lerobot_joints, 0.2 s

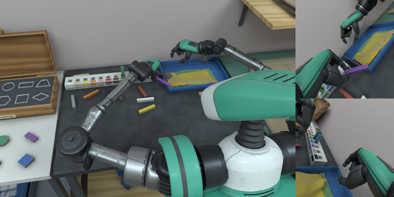R joints 103 29 -73 78 86 -37 -6, 724 29 904, 31 36 -88, 56 68 48, 17, tips 15 24 124, 15 69 126, 6 43 74, -10 40 66, -21 39 59. L joints 104 67 -70 118 73 -52 30, 600 155 904, 24 -19 -95, -85 43 -30, 2, tips 15 -36 124, 16 -60 125, 7 -45 64, -10 -42 57, -22 -41 52. Torso joints 92. Base. Camera -183 343 1593, 69 -13 -72, -18 -98 1
{"right_j1.pos": 103.3, "right_j2.pos": 28.9, "right_j3.pos": -72.8, "right_j4.pos": 77.8, "right_j5.pos": 85.7, "right_j6.pos": -36.8, "right_j7.pos": -5.6, "right_grip.pos": 17, "right_thumb_x.pos": 14.8, "right_thumb_y.pos": 24.2, "right_thumb_z.pos": 124.3, "right_index_x.pos": 15.3, "right_index_y.pos": 68.6, "right_index_z.pos": 125.8, "right_middle_x.pos": 6.3, "right_middle_y.pos": 43.4, "right_middle_z.pos": 74.5, "right_ring_x.pos": -9.9, "right_ring_y.pos": 40.0, "right_ring_z.pos": 66.1, "right_little_x.pos": -21.0, "right_little_y.pos": 39.1, "right_little_z.pos": 59.3, "left_j1.pos": 103.8, "left_j2.pos": 67.1, "left_j3.pos": -70.2, "left_j4.pos": 118.0, "left_j5.pos": 73.1, "left_j6.pos": -52.4, "left_j7.pos": 29.8, "left_grip.pos": 2, "left_thumb_x.pos": 15.1, "left_thumb_y.pos": -35.6, "left_thumb_z.pos": 124.0, "left_index_x.pos": 15.5, "left_index_y.pos": -60.5, "left_index_z.pos": 125.3, "left_middle_x.pos": 6.9, "left_middle_y.pos": -45.0, "left_middle_z.pos": 64.2, "left_ring_x.pos": -9.7, "left_ring_y.pos": -41.8, "left_ring_z.pos": 57.2, "left_little_x.pos": -21.8, "left_little_y.pos": -41.4, "left_little_z.pos": 52.0, "t1.pos": 92.4, "forward.pos": 0.0, "left.pos": 0.0, "turn_left.pos": 0.0}

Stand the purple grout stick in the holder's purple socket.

{"right_j1.pos": 103.4, "right_j2.pos": 28.9, "right_j3.pos": -72.8, "right_j4.pos": 77.9, "right_j5.pos": 85.7, "right_j6.pos": -36.8, "right_j7.pos": -5.6, "right_grip.pos": 18, "right_thumb_x.pos": 15.3, "right_thumb_y.pos": 24.8, "right_thumb_z.pos": 123.6, "right_index_x.pos": 15.1, "right_index_y.pos": 68.9, "right_index_z.pos": 125.8, "right_middle_x.pos": 6.0, "right_middle_y.pos": 43.4, "right_middle_z.pos": 74.9, "right_ring_x.pos": -9.3, "right_ring_y.pos": 40.1, "right_ring_z.pos": 65.8, "right_little_x.pos": -21.4, "right_little_y.pos": 39.1, "right_little_z.pos": 58.9, "left_j1.pos": 104.3, "left_j2.pos": 67.2, "left_j3.pos": -69.8, "left_j4.pos": 116.8, "left_j5.pos": 73.9, "left_j6.pos": -50.8, "left_j7.pos": 20.1, "left_grip.pos": 0, "left_thumb_x.pos": 16.0, "left_thumb_y.pos": -42.5, "left_thumb_z.pos": 122.0, "left_index_x.pos": 16.5, "left_index_y.pos": -54.7, "left_index_z.pos": 123.6, "left_middle_x.pos": 6.8, "left_middle_y.pos": -45.0, "left_middle_z.pos": 64.2, "left_ring_x.pos": -9.8, "left_ring_y.pos": -42.0, "left_ring_z.pos": 57.0, "left_little_x.pos": -21.5, "left_little_y.pos": -41.4, "left_little_z.pos": 51.9, "t1.pos": 92.4, "forward.pos": 0.2, "left.pos": 0.0, "turn_left.pos": 0.0}
